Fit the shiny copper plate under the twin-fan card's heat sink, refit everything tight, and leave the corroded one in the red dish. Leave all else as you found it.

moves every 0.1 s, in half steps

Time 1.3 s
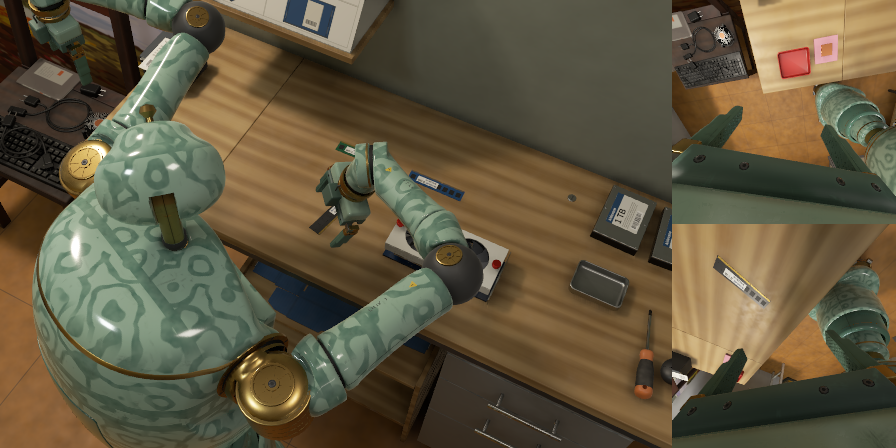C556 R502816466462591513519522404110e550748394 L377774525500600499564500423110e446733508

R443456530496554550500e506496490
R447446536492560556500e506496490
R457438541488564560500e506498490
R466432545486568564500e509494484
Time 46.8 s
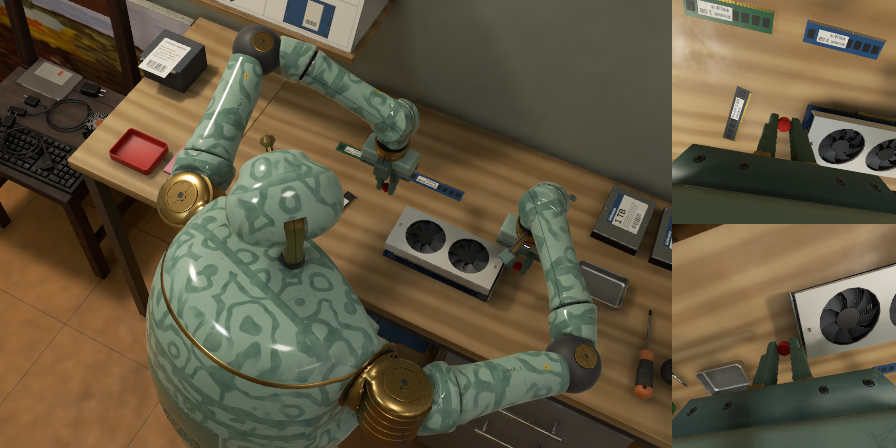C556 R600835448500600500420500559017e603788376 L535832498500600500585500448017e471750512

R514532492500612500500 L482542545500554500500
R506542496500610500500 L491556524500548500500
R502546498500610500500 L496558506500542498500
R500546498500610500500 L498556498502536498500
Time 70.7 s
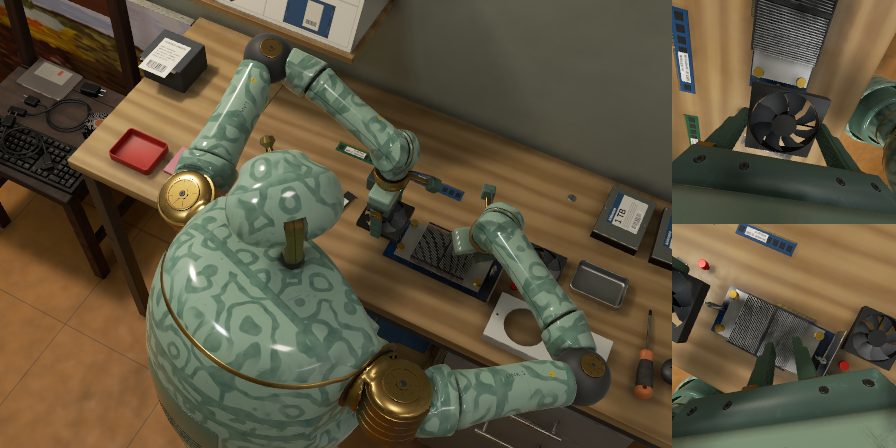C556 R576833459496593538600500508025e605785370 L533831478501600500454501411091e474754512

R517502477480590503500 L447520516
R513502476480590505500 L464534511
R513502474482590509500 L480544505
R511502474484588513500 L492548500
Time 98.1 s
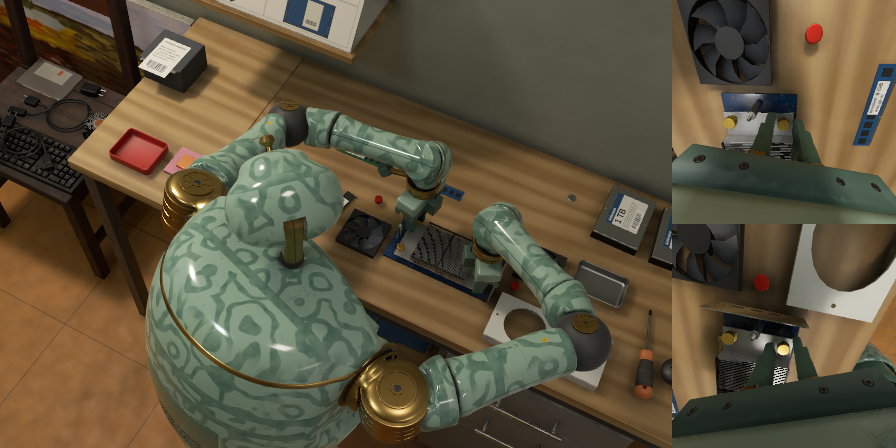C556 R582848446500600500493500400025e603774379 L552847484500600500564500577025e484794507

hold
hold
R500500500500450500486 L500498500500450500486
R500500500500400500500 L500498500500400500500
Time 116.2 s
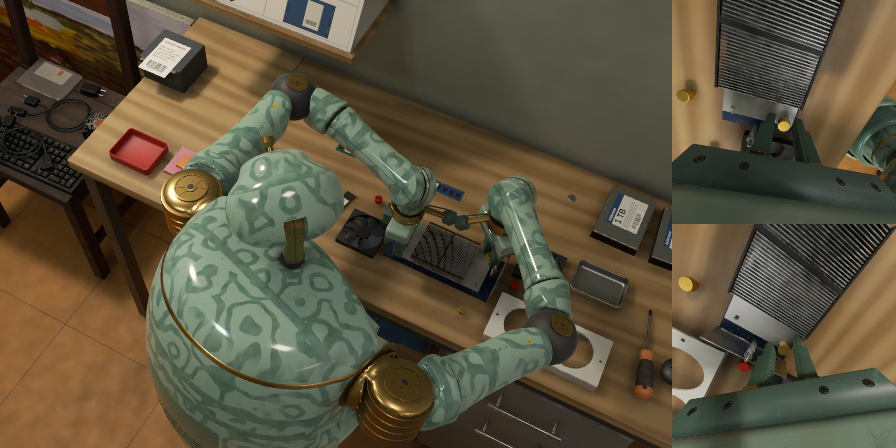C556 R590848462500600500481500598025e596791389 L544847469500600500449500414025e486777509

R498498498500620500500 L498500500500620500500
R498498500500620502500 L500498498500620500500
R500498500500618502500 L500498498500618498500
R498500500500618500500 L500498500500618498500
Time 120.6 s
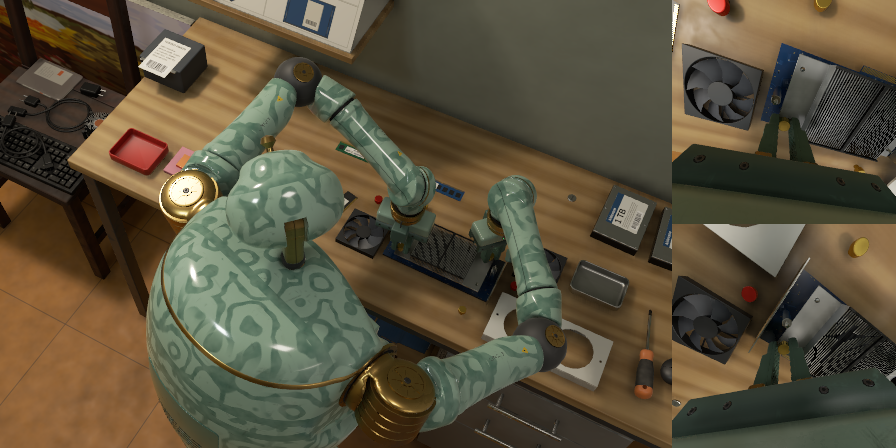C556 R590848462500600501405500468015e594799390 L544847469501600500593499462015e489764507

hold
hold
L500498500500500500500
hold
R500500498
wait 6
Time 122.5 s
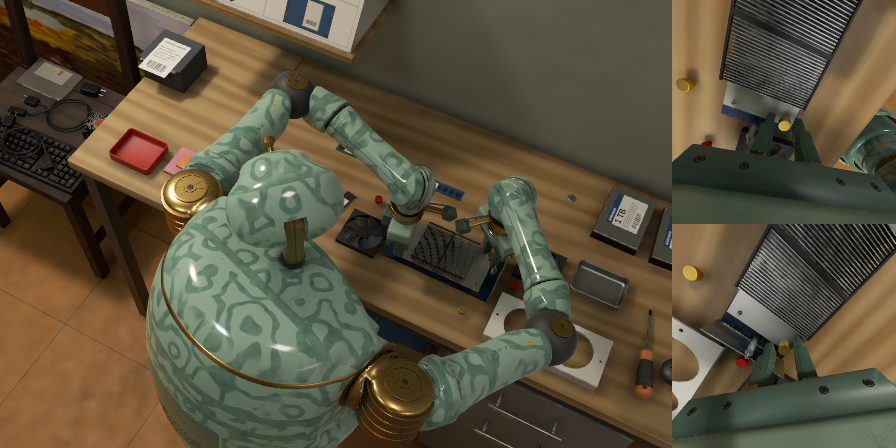C556 R590848462500600500471500596025e596792389 L544847469500600500458500409025e486775509

R500498500500618500500 L500500498500618500500
R498498500500618500500 L498500498500618500500
R498500500500618502500 L498498500500618498500
R500498498500618502500 L500498500500618498500
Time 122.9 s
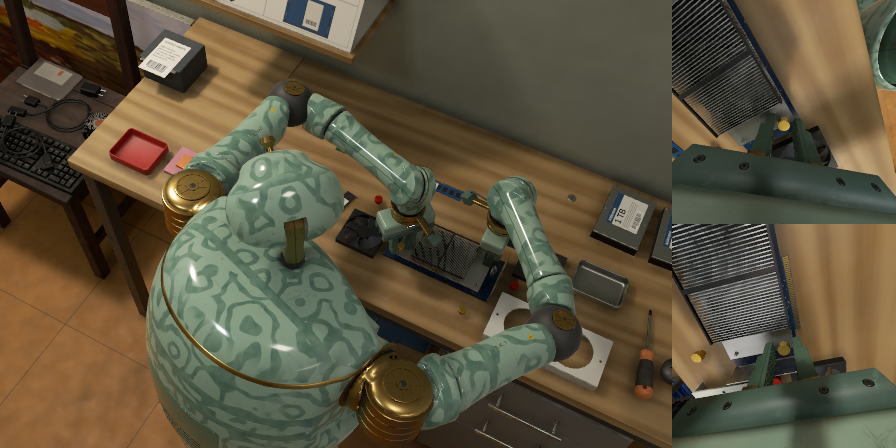C556 R590848462500600500557500582025e597788390 L543847469500600500403500476025e485781509

R498498498500620500500 L500500498500620498500
R498498500500618500500 L500500498500618500500
R498498500500618502500 L500498500500618500500
R500498500500620502500 L500498500500620498500
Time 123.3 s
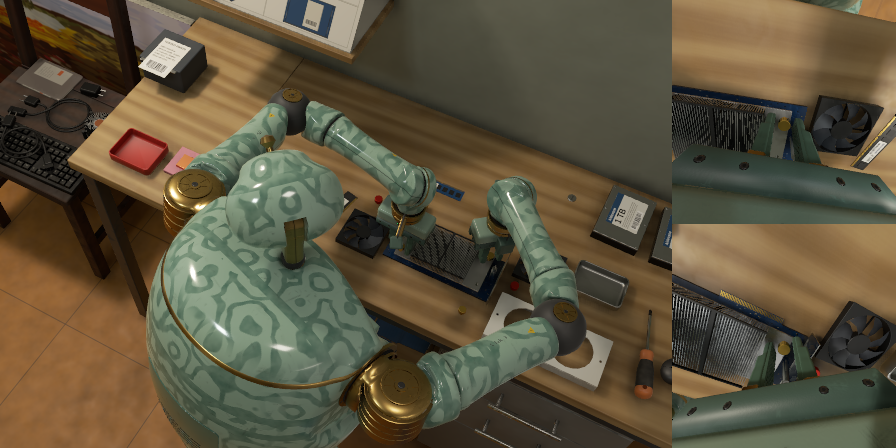C556 R590848462500600500600500507025e598783390 L544847469500600500421500561025e484787509

R500498500500620500500 L498500498500620498500
R498500500500618500500 L498500498500618498500
R498498498500618502500 L500498500500618498500e496534492
R498498498500608502500 L500498500500608500500
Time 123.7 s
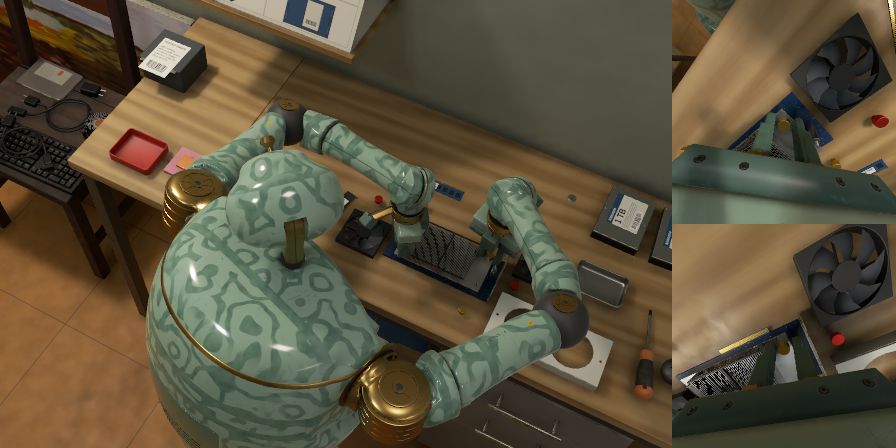C556 R590848462500600500568500427025e598778391 L544847469500600500497500600025e483794508

R500498500500568500500 L500500500500568500500
hold
hold
hold
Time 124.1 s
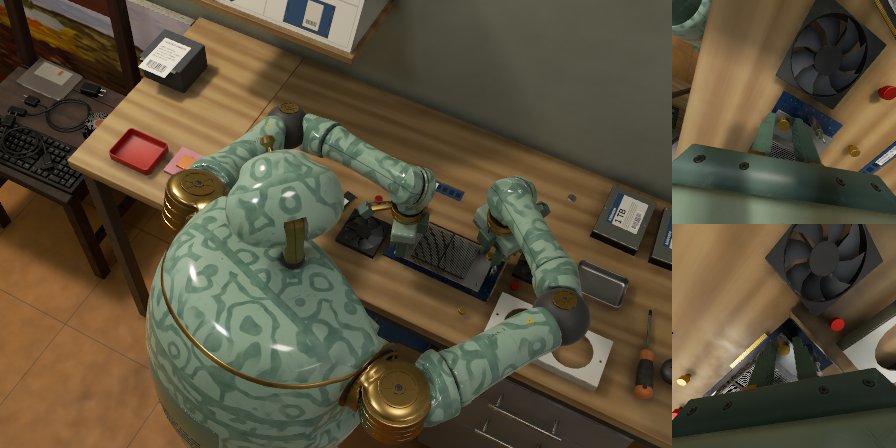C556 R590848462500600500552500415025e598777391 L544847469500600500517500598025e483796507

R498500498500450500486e500504498 L498498498500450500486
R498500498500400500500 L498498498500400500500
R500498500500382500500 L500498500500382500500
R500498500500382500500 L500498500500382502500
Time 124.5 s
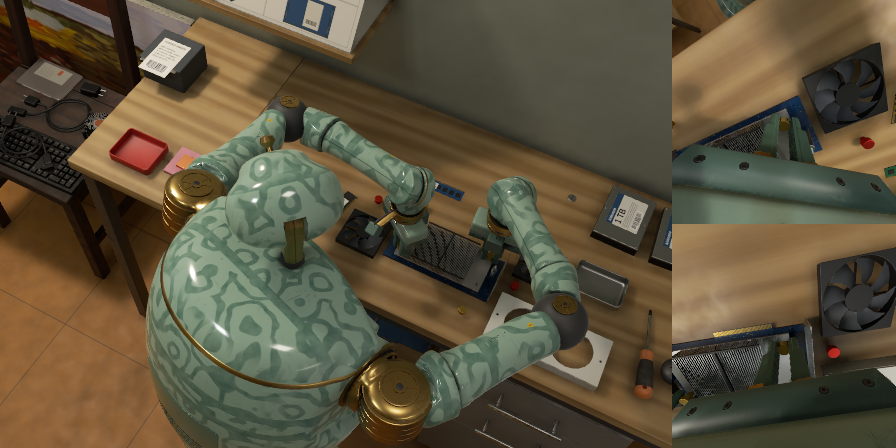C556 R590848462500600500595500468015e598779391 L544847469500600500450500587015e483792508

R500498500502380498500 L500498500500380502500
R500498500502380498500 L500498500502380502500
R500498500500382500500 L498500500502382502500
R500498500500380500500 L498500500502382500500e504478502
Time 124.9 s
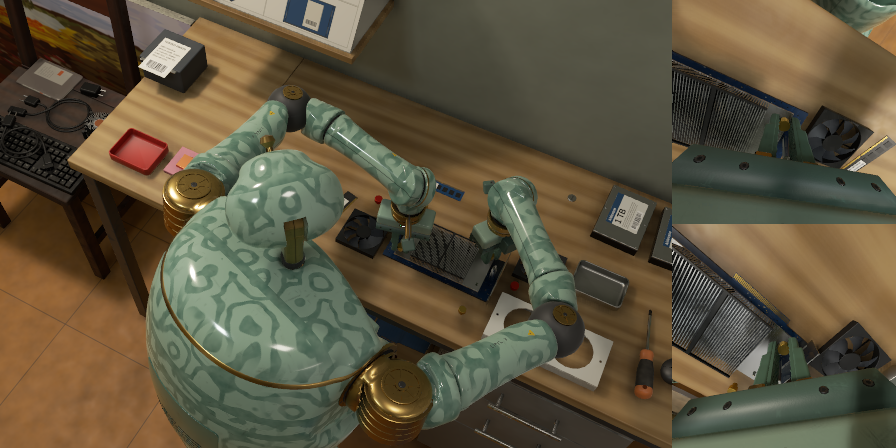C556 R590848462499600500584500555015e597785390 L544847469500600500401500515015e484785509

R500498500500382498500 L498500500500382500500
R500498500500382498500 L498500500500382502500
R500498500500382498500 L498500500500382502500
R500498498500380498500 L498500500500380502500
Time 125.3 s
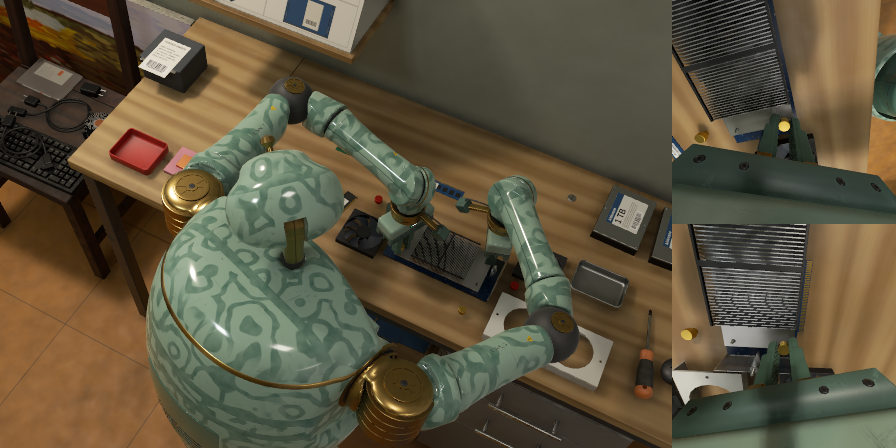C556 R590848462500600500509500600015e597790390 L544847469501600500427500432015e485780509

R500498498500382500500 L498500500502380502500
R500498498500382500500 L498500500502382502500
R500498498500382500500 L498500500500382502500
R500498498500380498500 L498500500500380502500
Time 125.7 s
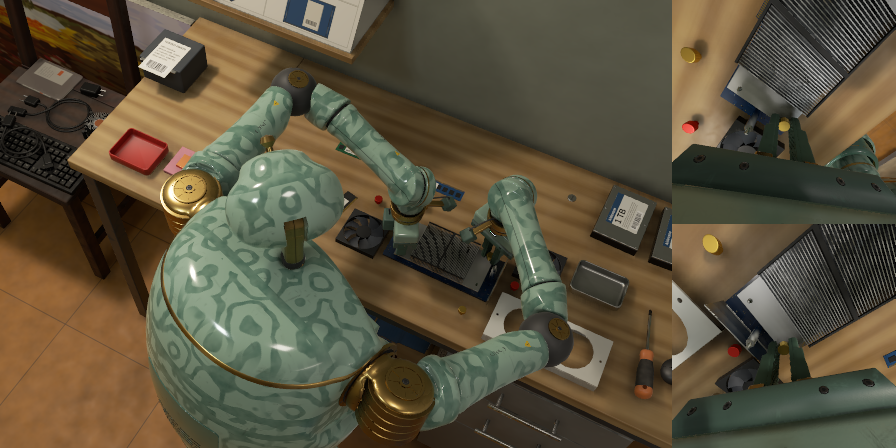C556 R590848462500600500429500570015e595794390 L544847469500600500508500400015e487773509

R500498498502382498500 L496500500500382502500
R500498498500380500500 L496500502502382502500
R500498498500382500500e496510502 L496500502502382502500
R500498498500390498500 L496500502502388502500
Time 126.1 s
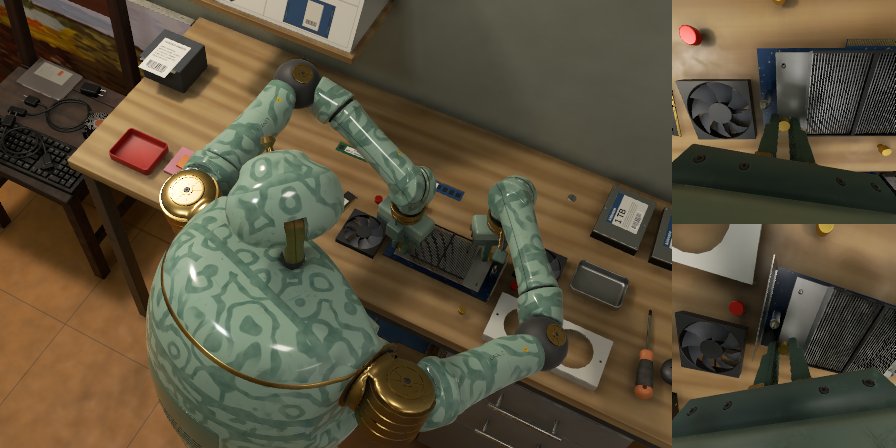C556 R590848462499600500401500488015e594798390 L544847469501600500582499443015e488766507

R502498498500430498500 L496500502502430502500
hold
L498500502500496500500
hold
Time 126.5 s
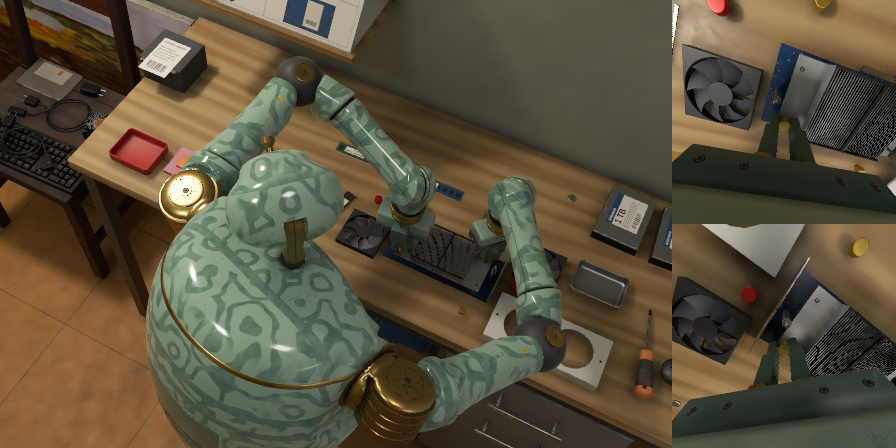C556 R590848462500600500405500468015e594799390 L544847469501600500592499462015e489763506

hold
R500498500500500500500 L500500500500500500500
hold
hold
hold
R500500500500500500500 L500500500500500500500
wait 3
R500500500500510500510 L500500500500510500510
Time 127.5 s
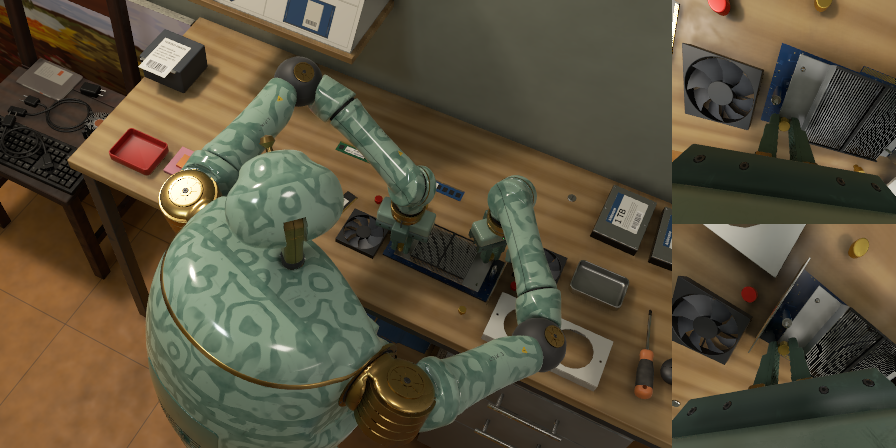C556 R590848462500600500405500468015e594799390 L544847469501600500593499462015e489763506

R500498500500552500500 L498500500500552500500
R500498498500594500500 L496500500500596500500
R500498498500614500500 L498498500500616500500
R498498500500618500500 L500498498500618498500
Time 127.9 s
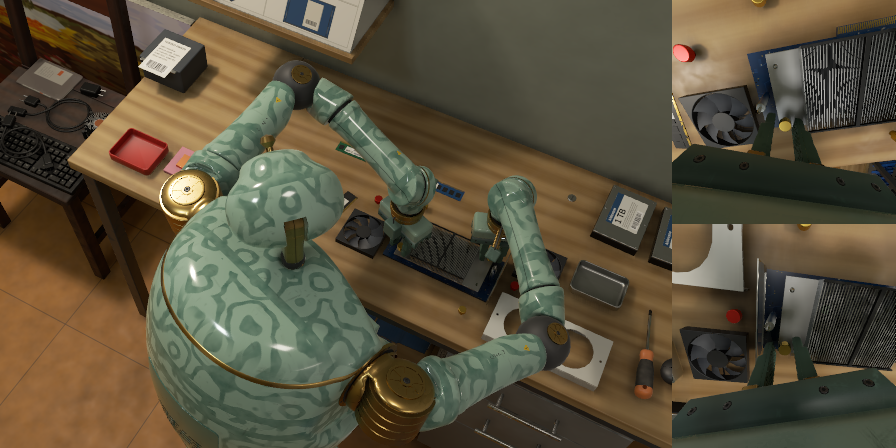C556 R590848462500600500403500526025e595796389 L544847469500600500555500417025e488768508

R498498500500620502500 L500500500500620498500
R498498500500620502500 L498500500500620500500
R500500498500620500500 L500498498500618500500
R500498498500618500500 L500498498500618498500
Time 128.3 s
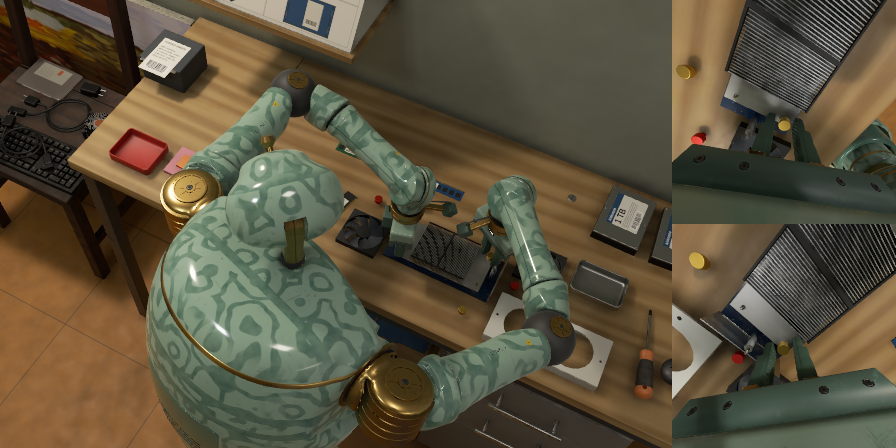C556 R590848462500600500460500592025e596792390 L544847469500600500470500405025e486774509

R498498498500620502500 L500500500500620498500
R498498500500620502500 L498500500500620500500
R500500500500618500500 L500498498500618500500
R500498500500618500500 L500498498500618498500
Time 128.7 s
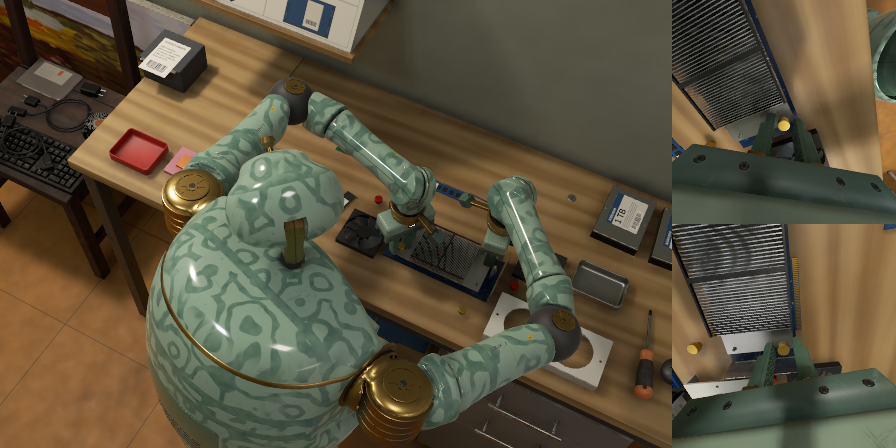C556 R590848462500600500547500588025e597788390 L544847469500600500406500465025e485781509

R498498498500618502500 L498500500500620498500
R498498500500618502500 L498500500500620500500
R500500500500620500500 L500498498500618500500
R500498500500618500500 L500498498500618498500
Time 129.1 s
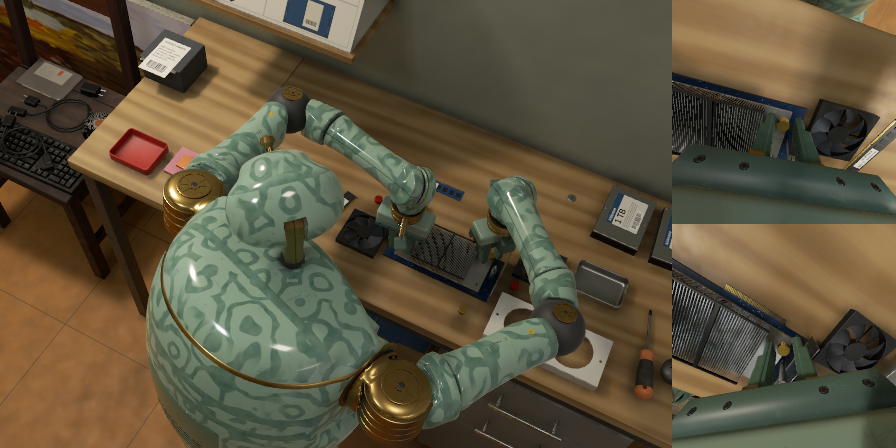C556 R590848462500600500598500518025e598783390 L543847469500600500414500552025e484787509

R498498498500618502500 L500500498498618498500
R498498498500618502500 L500500500500618498500
R500498500500620500500 L500498500500620498500
R498498500500612500500 L500498498500612500500e496532492
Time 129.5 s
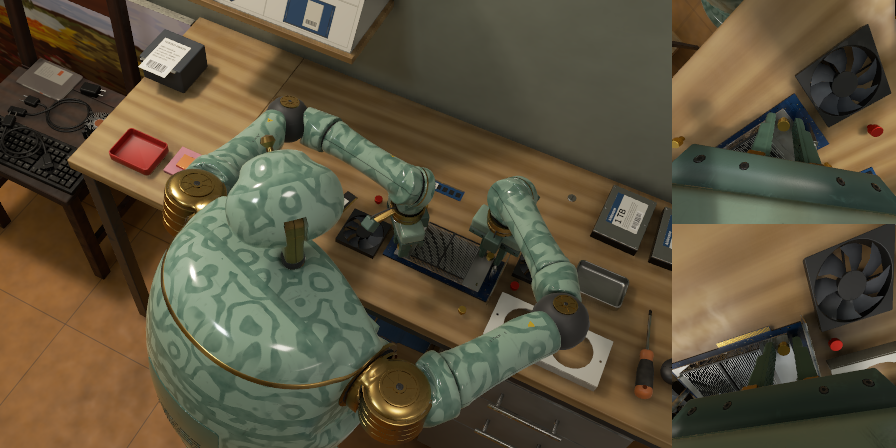C556 R590848462500600500575500434025e598778391 L544847469500600500487500599025e483793508

R498498498500568500500 L500500498500568500500
hold
hold
L498498500
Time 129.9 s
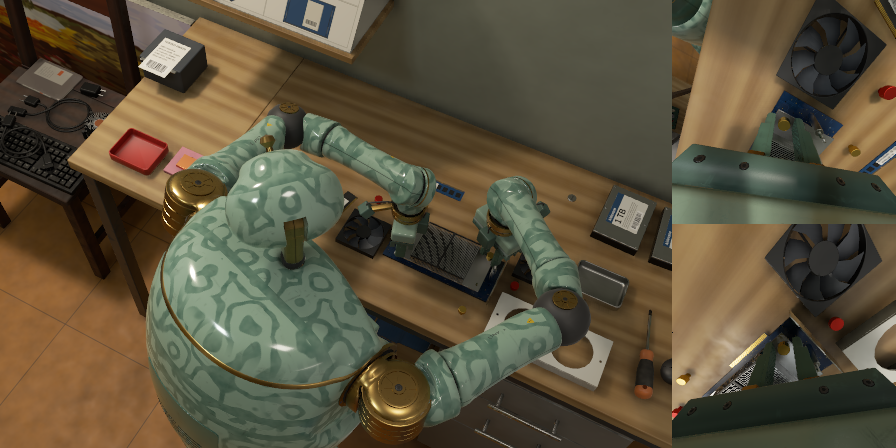C556 R590848462500600500552500415025e598777391 L544847469500600500517500598025e483796507

R498500500500492500486 L498498500500492500486
R500500500500450500500 L498498500500450500500
R500498500500406500500 L500500500500406500500
R500498500500386500500e500516496 L500500500500386502500
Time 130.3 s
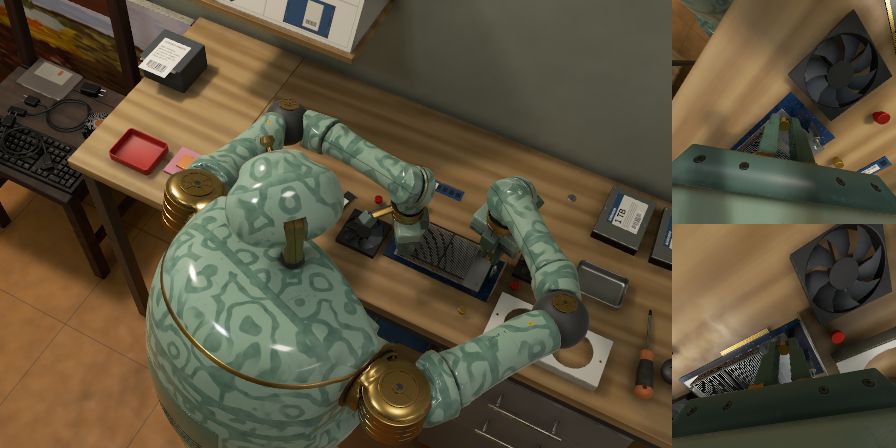C556 R590848462500600500580500439015e598779391 L544847469500600500481500598015e483793508

R500498500500382500500 L498500500500382502500
R500498500500382500500 L498500500502382502500
R500498500500382500500 L498500500502382502500
R500498500502382500500 L498500500502382502500
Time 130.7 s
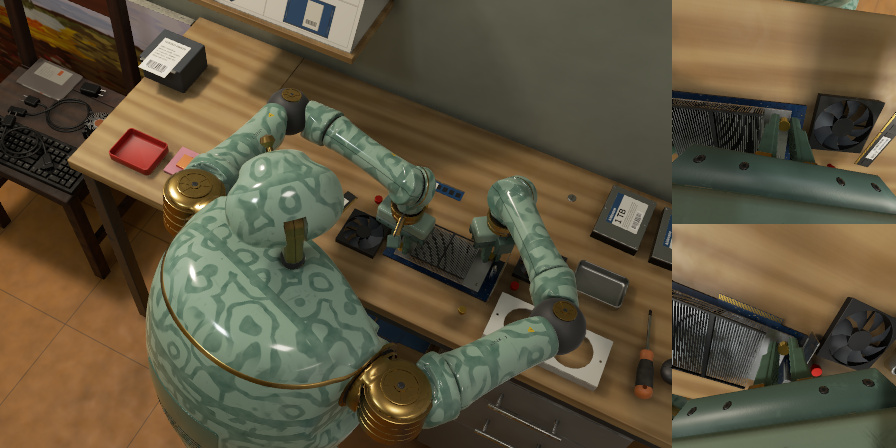C556 R590848462500600500597500524015e597783390 L544847469500600500411500546015e484786509

R500498500502382498500 L498500500500382502500
R500498500500382498500 L498500500500382502500
R500498500500382498500 L498500500502382502500
R500498500500382500500 L498500500502382502500
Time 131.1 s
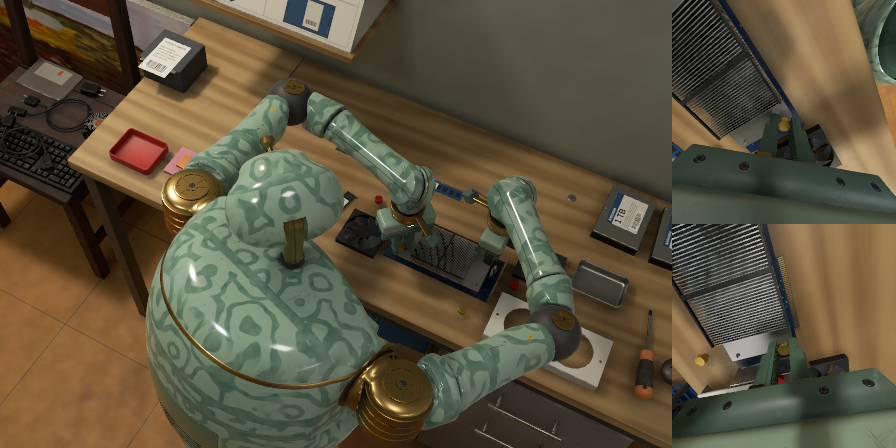C556 R590848462500600500542500591015e597788390 L544847469500600500409500460015e485780509

R500498500500382500500 L498500500500382502500e506478498
R500498500500380498500 L498500500500380502500
R500498500502380498500 L498500500500380502500
R498498500500382500500 L498500500502382502500
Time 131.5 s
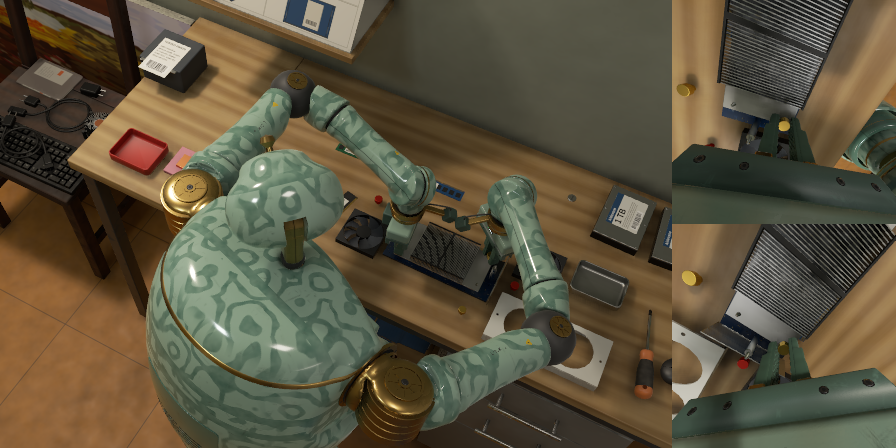C556 R590848462500600500455500589015e596793389 L544847469500600500474500403015e486774509

R498500498500382500500 L498500500502382502500
R500500500500380498500 L498500500500380500500
R500500500500382498500 L498500500500382500500
R500500498500382500500 L496500500500380502500
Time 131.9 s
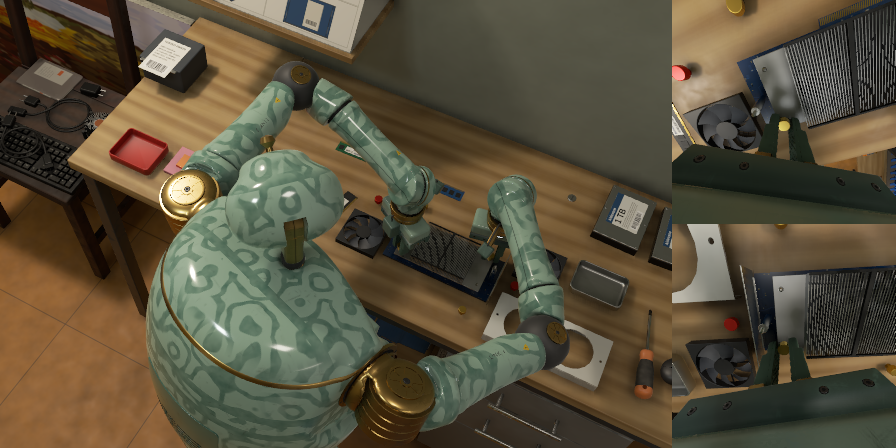C556 R590848462500600500402500521015e594797390 L544846469501600500560500420015e488767507

R500498498500390500500 L496500500500390502500
R500492498500430498500 L496494500502432502500
R500486498500474498500 L496488502502476502500
R500488498 L496488500500496500500
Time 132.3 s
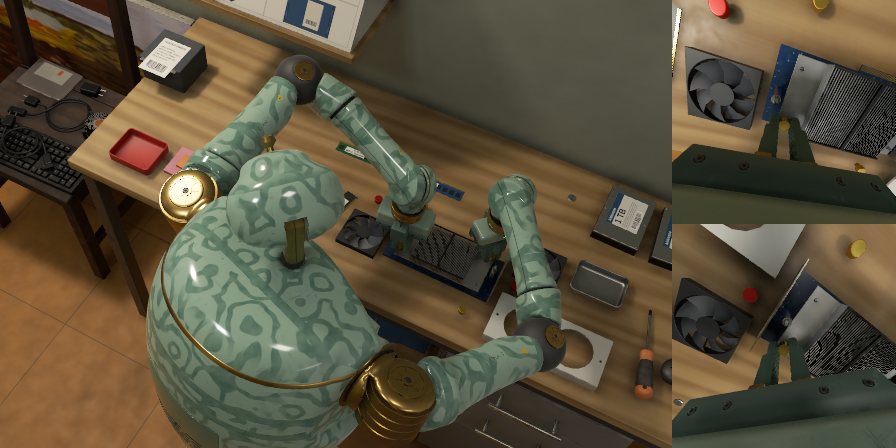C556 R590847462500600500405500468015e594799390 L544846469500600500592500461015e489762506

L498494500500500500500
R498498500
hold
R500496502500506500500 L496494496500504500500
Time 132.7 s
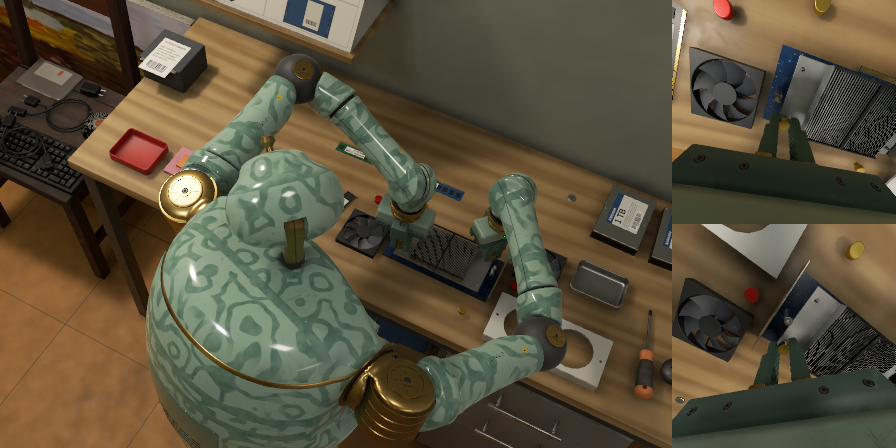C556 R590846462500600500405500468015e594799390 L543845469500600500592500461015e489761506

R508482514500538500500 L480480487500524500500
R517470529500572502500 L461470475500548500500
R530478549500592500500 L431478458500564500500
R540500563500602500500 L412496445498572500500
